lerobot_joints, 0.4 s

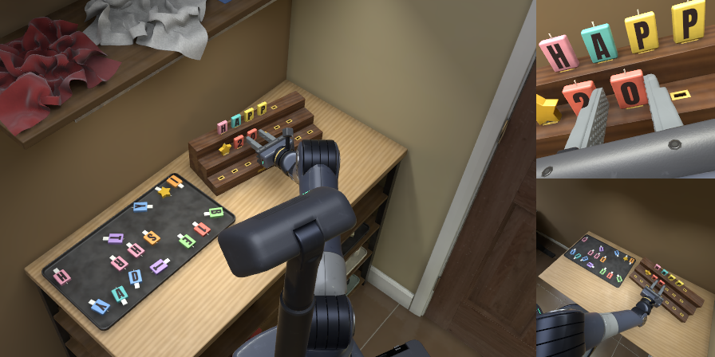R joints 24 75 62 127 48 31, 781 -173 112, 96 23 -17, 24 -97 5, 37. Torso joints 536. Base. Camera -463 421 1461, 59 -31 -74, -42 -91 4
{"j1.pos": 23.8, "j2.pos": 74.9, "j3.pos": 61.6, "j4.pos": 127.3, "j5.pos": 48.2, "j6.pos": 31.1, "grip.pos": 34, "t1.pos": 535.9, "forward.pos": 0.0, "left.pos": 0.0, "turn_left.pos": 0.0}

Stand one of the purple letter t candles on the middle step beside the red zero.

{"j1.pos": 22.5, "j2.pos": 67.4, "j3.pos": 68.5, "j4.pos": 108.9, "j5.pos": 48.5, "j6.pos": 17.4, "grip.pos": 34, "t1.pos": 535.8, "forward.pos": 0.0, "left.pos": 0.0, "turn_left.pos": 0.0}
